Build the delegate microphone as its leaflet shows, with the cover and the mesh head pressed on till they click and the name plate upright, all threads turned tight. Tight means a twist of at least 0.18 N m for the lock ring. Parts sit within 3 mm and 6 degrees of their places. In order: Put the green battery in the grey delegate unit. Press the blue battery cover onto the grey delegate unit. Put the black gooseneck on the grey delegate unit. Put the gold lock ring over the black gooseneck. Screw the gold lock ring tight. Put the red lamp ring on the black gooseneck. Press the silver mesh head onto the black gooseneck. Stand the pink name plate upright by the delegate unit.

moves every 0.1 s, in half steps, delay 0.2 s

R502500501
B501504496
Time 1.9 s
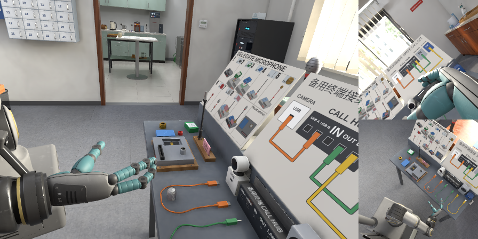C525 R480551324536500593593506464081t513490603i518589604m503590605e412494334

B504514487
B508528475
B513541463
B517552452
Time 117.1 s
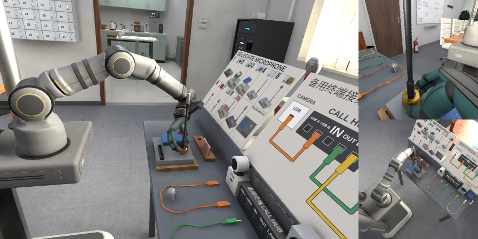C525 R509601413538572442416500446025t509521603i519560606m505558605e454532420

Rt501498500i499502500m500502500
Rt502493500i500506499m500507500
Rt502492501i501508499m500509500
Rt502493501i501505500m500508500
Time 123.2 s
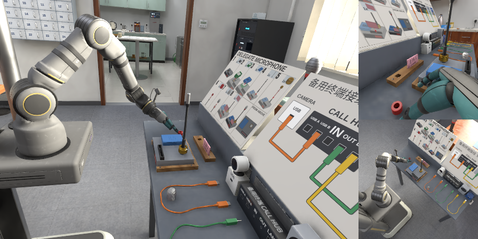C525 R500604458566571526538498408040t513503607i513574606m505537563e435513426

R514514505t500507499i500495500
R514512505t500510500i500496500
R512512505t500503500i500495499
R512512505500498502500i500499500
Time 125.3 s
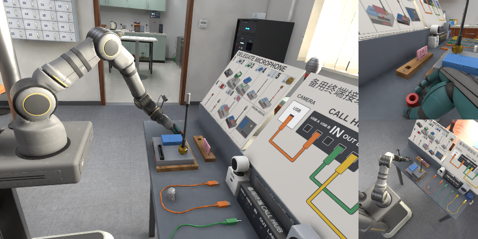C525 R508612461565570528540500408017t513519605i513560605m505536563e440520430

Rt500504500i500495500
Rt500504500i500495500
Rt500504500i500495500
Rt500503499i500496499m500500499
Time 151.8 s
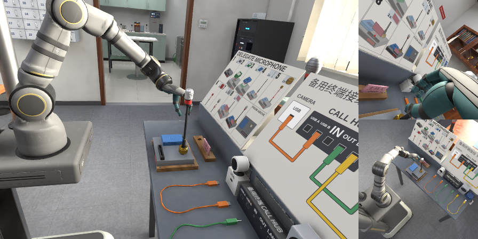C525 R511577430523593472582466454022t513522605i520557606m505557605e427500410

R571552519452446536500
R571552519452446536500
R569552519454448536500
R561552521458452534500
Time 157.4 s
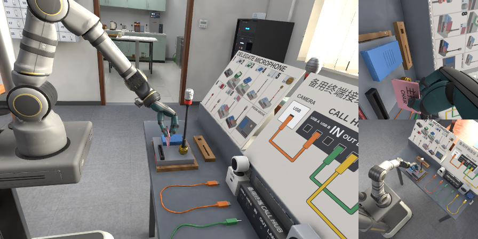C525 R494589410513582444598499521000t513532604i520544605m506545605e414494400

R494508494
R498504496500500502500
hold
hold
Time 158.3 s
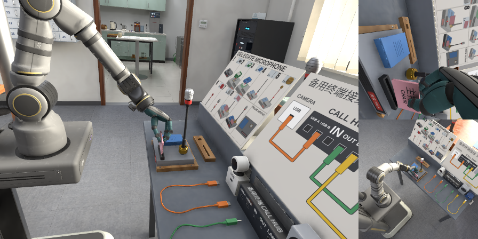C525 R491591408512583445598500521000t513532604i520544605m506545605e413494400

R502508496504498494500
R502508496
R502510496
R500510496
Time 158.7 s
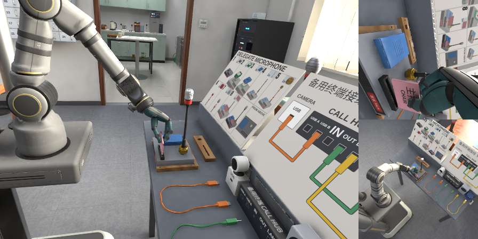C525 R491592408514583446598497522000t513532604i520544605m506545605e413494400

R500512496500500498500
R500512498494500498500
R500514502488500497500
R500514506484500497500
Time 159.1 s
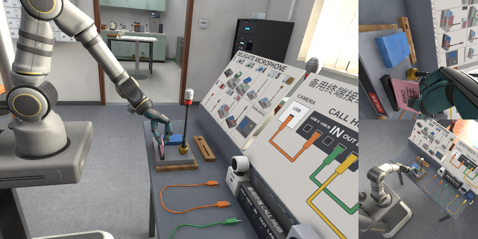C525 R491594407515583446598496522000t513532604i520544605m506545605e414494400

R500516508482500495500
R500514508484500497500
R500514506
R500510502494500498500
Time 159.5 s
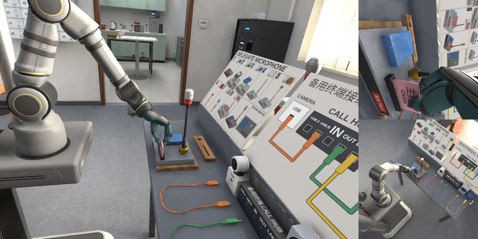C525 R491596408517578440597496522000t513532604i520544605m506545605e419496403

hold
hold
hold
hold
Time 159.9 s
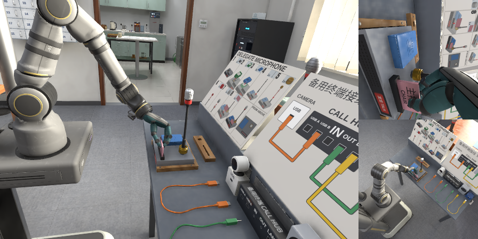C525 R491597408518576437597496522000t513532604i520544605m506545605e421496403

Rt501505498i499497499m500498499
Rt501500500i500499500m500499500
Rt500499500i500501500m500501500
Rt500499500i500502500m500502500
Rt500498500i500503500m500503500
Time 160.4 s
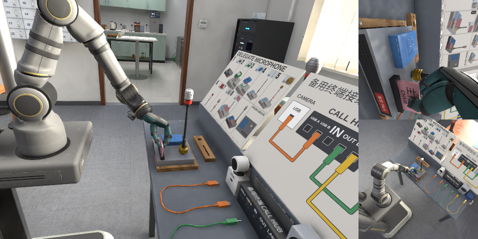C525 R491597408518576437597496522001t513531604i520545606m506545605e421496404

Rt500497500i500503500m500503500
Rt500492500i500509500m500509500
Rt500487500i500514500m500514500
Rt500483500i500518500m500517500
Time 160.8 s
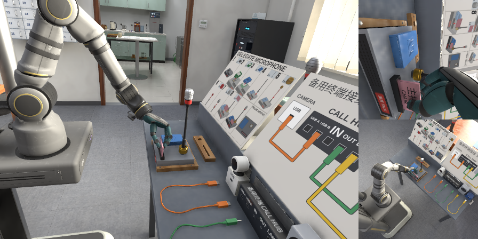C525 R491597408518576437597496522007t512528604i520548605m506548605e421497404

Rt500484500i500517500m500516500
Rt500490500
hold
hold
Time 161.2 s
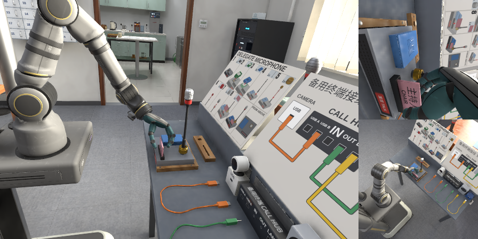C525 R491597408518576437597496522044t512511605i520568606m506567605e421496404

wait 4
R500498500
R500486500
R500468500
R494452490500506500500
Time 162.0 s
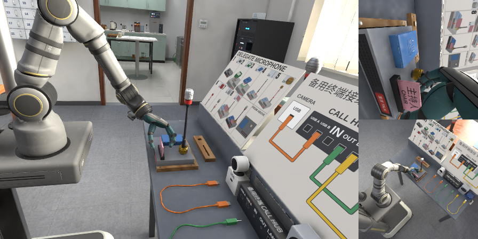C525 R491597408518576437597496522050t512508605i520571606m506570605e421496403

R481448475500516500500
R481454449500526500500
R500462420500534500500
R525466393500536500500
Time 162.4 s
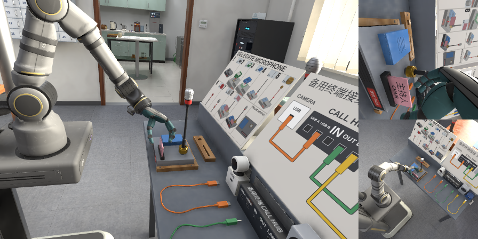C525 R489590406514576436598496517050t512508605i520571606m506570605e414494401

R544468376500534500500
R550466367500530500500
R547468366500528500500
R540470376500526500500
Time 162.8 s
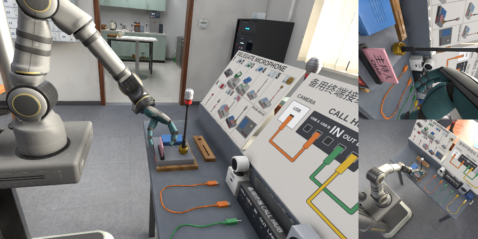C525 R493585389503576435600496499050t512508605i520571606m506570605e413494399

R531476394498524500500
R522482421498520500500
R513488445498514500500
R508494468
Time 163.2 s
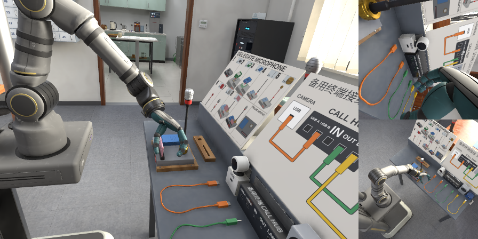C525 R498581372494576435599496486050t512508605i520571606m506570605e415494396

R505496482500504500500
hold
hold
hold
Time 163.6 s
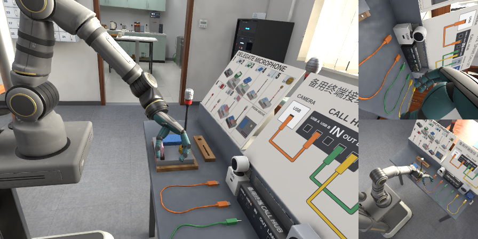C525 R499580368492576435598496483050t512508605i520571606m506570605e416494396

hold
R500500500
hold
hold
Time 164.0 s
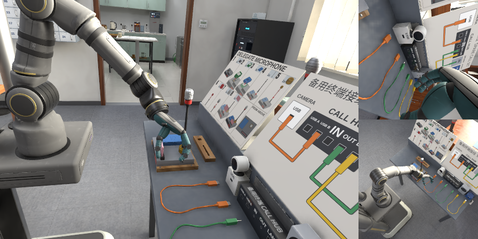C525 R499580368492576435598496483050t512508605i520571606m506570605e416494396

hold
hold
hold
hold
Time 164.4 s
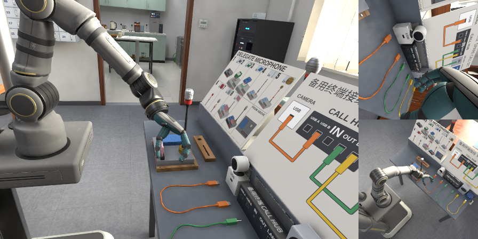C525 R499580368492576435598496483050t512508605i520571606m506570605e416494396

done
